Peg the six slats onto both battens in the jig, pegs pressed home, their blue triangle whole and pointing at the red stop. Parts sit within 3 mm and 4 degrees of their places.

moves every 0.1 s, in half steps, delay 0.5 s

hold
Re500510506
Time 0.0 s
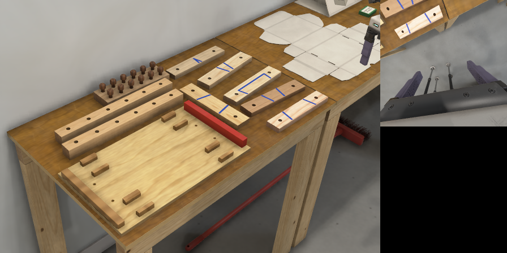C539 R639685560499600500584501554110e714646511

Re502526514
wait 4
B505501502
B515502506
B529503512
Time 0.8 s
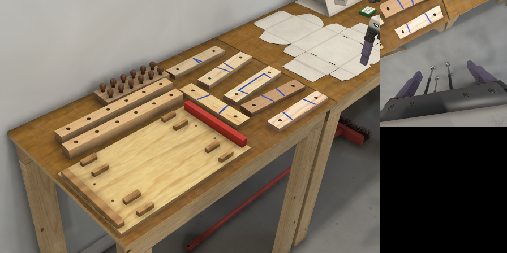C539 R639685560499600500584501554110e714649513

B543505517
B554506522
B561508525
B566508527
B568509527
B567508527
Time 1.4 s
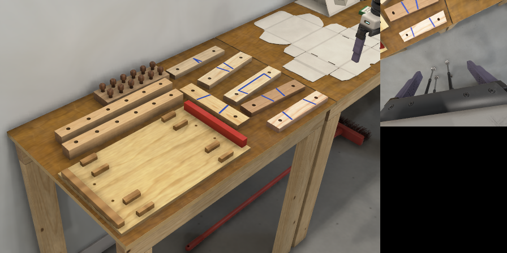C539 R631685564499600500583501556110e709649518

B562508526
B555507523
B546506519
B534504514
B521502509
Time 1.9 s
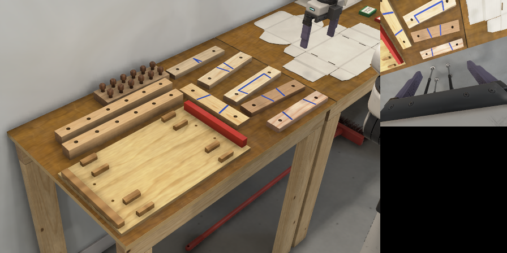C539 R592686585499600500577501564110e672649547

hold
hold
hold
hold
hold
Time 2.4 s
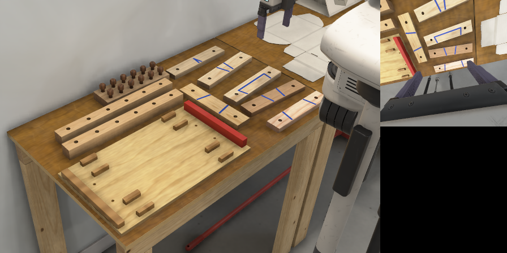C539 R566686595500600499573501568110e649649563

hold
hold
R490504496500504500500
R472512490500512500460
R446522479500522500460
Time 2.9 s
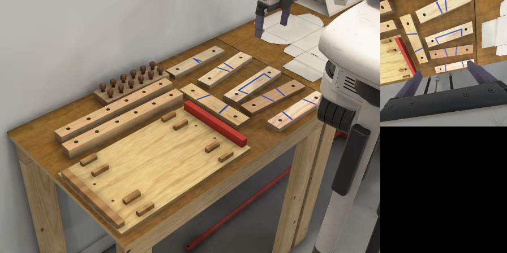C539 R567685595499600500573501568110e649649563

R423530471500532500460
R405536464500540500460
R397540461500544500464e423504543
R394542458501544502500e417514545
R392542460501546502500e409524547
R392540460501546502500e404522540
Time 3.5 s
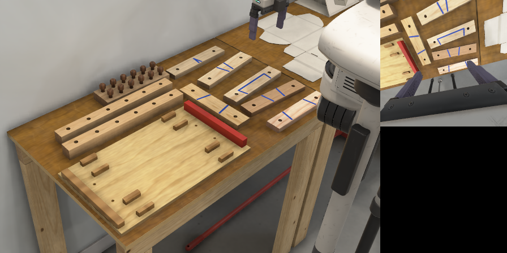C539 R561688593499600500578501562105e646648565

R392540460500546500500e401516533
R392542460500546500500e398502521
R392540460501546502500e398502514
R392540458501546502500e394528516
R392540458499546503500e390536511
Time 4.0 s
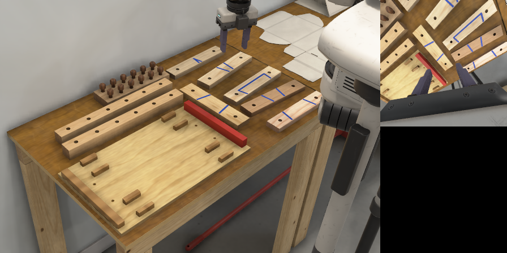C539 R536697583500600500595500530054e626648574

R391542461499546503500
R391542461501546502500
R392542460500546500500
R392542460500546500500
R392542460501546502500
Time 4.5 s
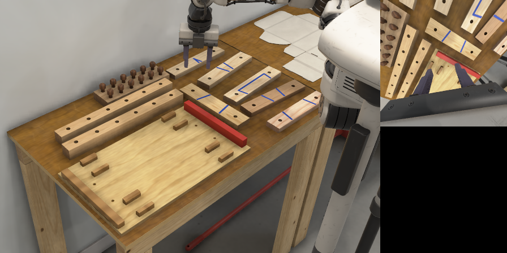C539 R509708573500600500600500490054e600652580

R395544461501544502500
R405550464501540502500
R419552471500534500500
R447544483501522502500
R476532495501510502500
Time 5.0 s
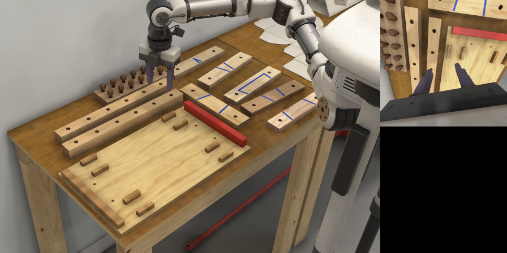C539 R482719563501600500588499452054e571657577

R496518500
R500510500
hold
hold
hold
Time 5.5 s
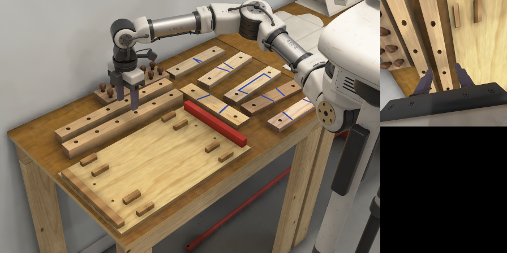C539 R460731554501600500569500428054e550664568

hold
hold
R499512503
R500526504500502500500
R502542504
R502548504
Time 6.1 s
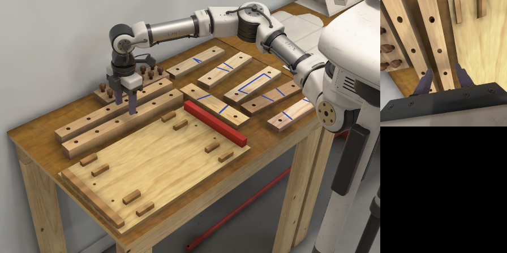C539 R460733554500600500568500427054e549666569

R501548502
R500542500
R499530498
R500520500
hold
hold
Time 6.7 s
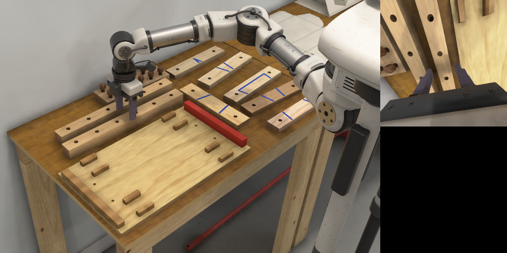C539 R460741555500600500568500426054e549669569

R500500500
R500500500498500501472
hold
hold
hold
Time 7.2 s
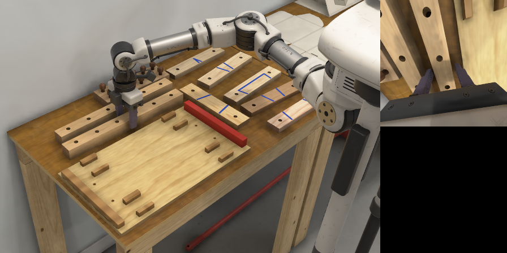C539 R460748555500600500568500426054e548673569

hold
hold
hold
hold
R500490500
R501476497
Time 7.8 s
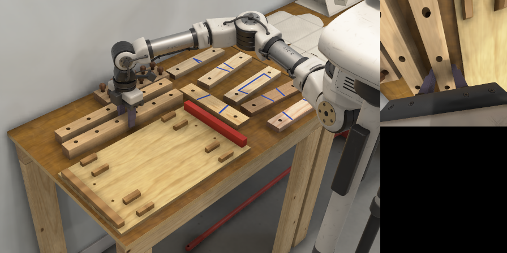C539 R460748555499600500568500426038e549673570

R507450491
R515430479
R534424456502500499500
R552436433
R565458412
R572478407
R574492402
R574498402499498498500
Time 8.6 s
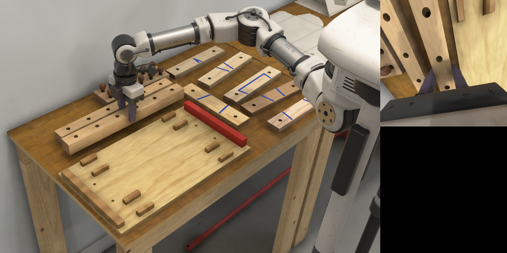C539 R461739553499600500568500426038e550668570

R573500400
R574500402
R574500402
R572502403
R563508413500498500500
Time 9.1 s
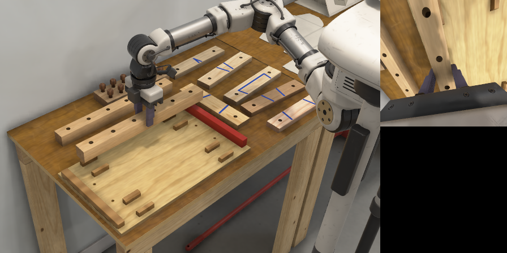C539 R478730530500600500568501426038e559657572

R551514429
R532516456
R517516478
R506512493
R501508497
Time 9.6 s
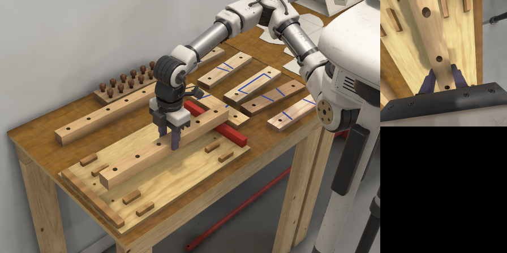C539 R496730506500600500568500427038e558653570

hold
hold
hold
R497506497
R496514495
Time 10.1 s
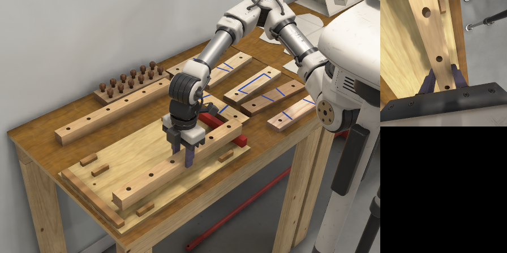C539 R502734498500600500569500427038e555653568

R496516495
R497514499
R501510502
R503508503
R503508503
R503512501
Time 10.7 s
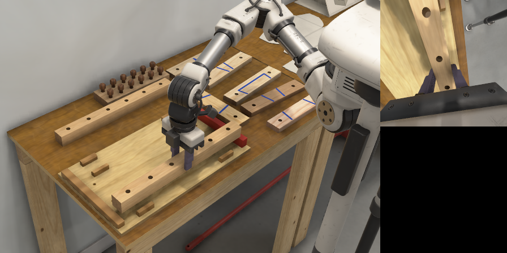C539 R502736497500600500569500427038e554654568

R500518500
R499520498
R497516499
R499512498
R500508500
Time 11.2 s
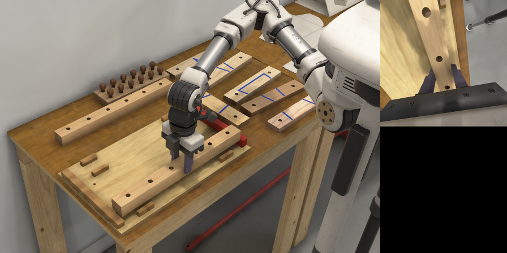C539 R502739498500600500569500427038e553655568

R500506500
R500504500
hold
hold
R500504500502500499516
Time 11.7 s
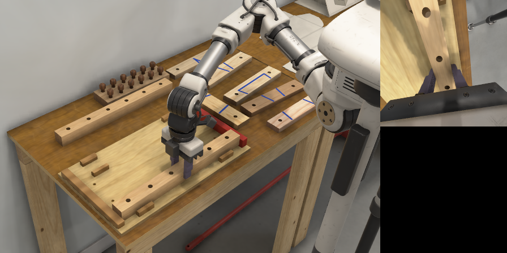C539 R502744497500600500569500427038e552658568

hold
hold
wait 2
R500500500500500500500
R500500500
hold
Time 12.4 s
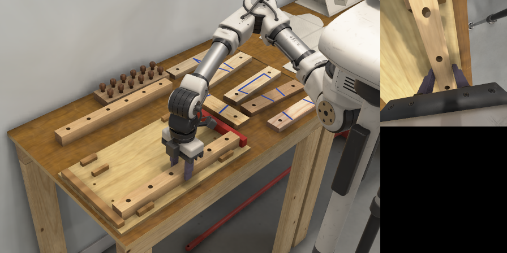C539 R502745497500600500569500427049e552658569

hold
R500488500
R500474500
R500452500
R498434505500500500496
R481426527e527478508
R461434557e528514521
R443458582e523532525
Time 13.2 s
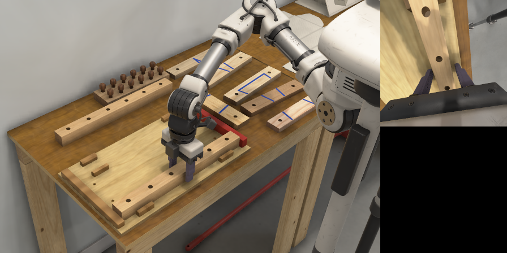C539 R502744497500600500569500427054e552658568

R434480592e517528519
R430492598
R432498597
R430500598
R430500598
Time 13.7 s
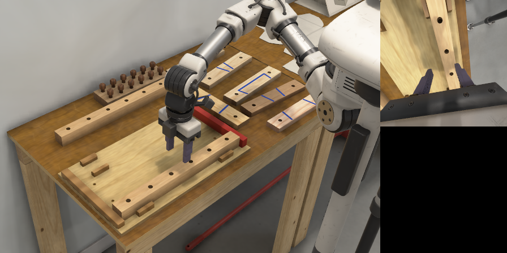C539 R498729503500600500569500427054e557654570

R430500598
R430502598
R430500598
R430500598500500500500
R430504596
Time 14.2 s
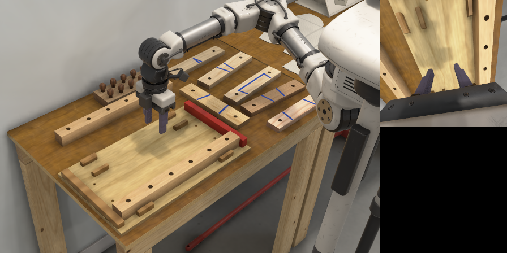C539 R480726529500600500569500427050e559661573

R431512594
R442524580
R456536561
R473534535
R486526514
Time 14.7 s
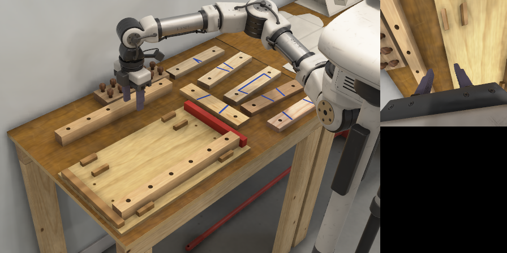C539 R464726552501600500569499427050e553664571

R496516502
R499510498
hold
hold
hold
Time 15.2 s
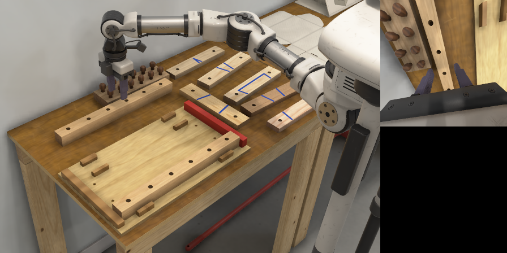C539 R452732570501600499569499427050e542671564

R500508500
R500518500
R500534500501500502500
R500544500
R500548500
R500542500
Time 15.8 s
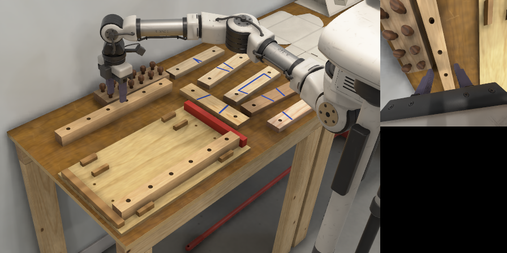C539 R451735570500600500569500427050e542672564

R500530500
R500520500
hold
R500504500
hold
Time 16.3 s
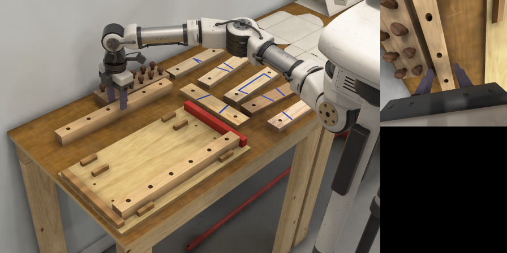C539 R452743570500600501569501427050e542676565

R500500500500500500476
hold
hold
hold
hold
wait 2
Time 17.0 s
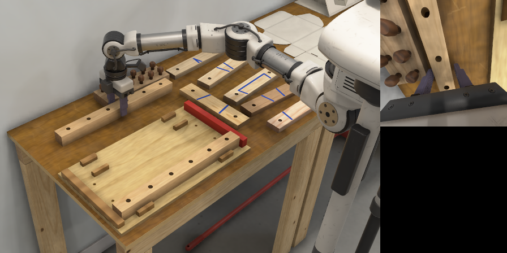C539 R452748570500600501569501427050e542679565

hold
R500484500
R503466497
R509436481
R519418462
R531424435
R543446411
